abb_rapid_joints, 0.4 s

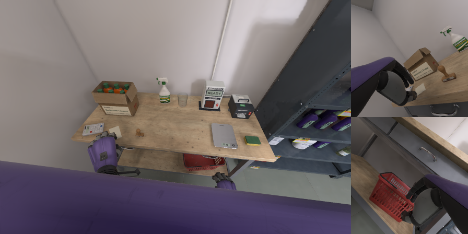R joints -30 2 3 82 136 -22 -144, 424 -309 527, 50 9 -86, 83 23 51, 55, tips 26 41 218, 36 122 219, 7 122 219, -22 123 213, -48 127 191. L joints 1 56 -66 138 -61 -105 98, 475 461 981, 60 37 -71, -60 -38 -71, 30, tips 26 -54 218, 37 -110 220, 7 -111 219, -21 -111 213, -48 -115 191. Torso joints 634. Camera 115 9 1671, 68 8 -73, 11 -99 0
T_ROB_R: MoveAbsJ [-29.6,1.5,3.1,82.1,136.2,-21.9,-144.0], vmax, fine, tool0;
T_ROB_R: g_MoveTo 54.6;
T_ROB_R: Set_thumb [25.8,41.4,217.5];
T_ROB_R: Set_index [36.3,122.4,219.0];
T_ROB_R: Set_middle [7.3,122.0,219.0];
T_ROB_R: Set_ring [-21.9,123.3,212.9];
T_ROB_R: Set_little [-48.2,126.6,190.6];
T_ROB_L: MoveAbsJ [0.6,56.1,-65.8,137.8,-60.7,-104.8,98.3], vmax, fine, tool0;
T_ROB_L: g_MoveTo 30.3;
T_ROB_L: Set_thumb [26.2,-53.7,217.9];
T_ROB_L: Set_index [36.6,-109.8,219.6];
T_ROB_L: Set_middle [6.7,-110.6,218.8];
T_ROB_L: Set_ring [-21.4,-110.9,212.8];
T_ROB_L: Set_little [-48.3,-114.8,191.2];
Set_torso [634.5];

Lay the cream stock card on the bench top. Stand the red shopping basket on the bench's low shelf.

Stop;
